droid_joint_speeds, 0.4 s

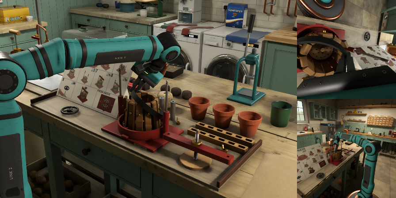R joints -1 -2 95 29 107 -34, 565 116 181, -35 46 -82, -52 63 57, 5. Camera 15 -969 660, 45 80 -39, 87 -49 0

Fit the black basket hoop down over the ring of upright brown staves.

[-0.05, -0.13, 0.03, -0.12, -0.24, -0.07, 1.00]
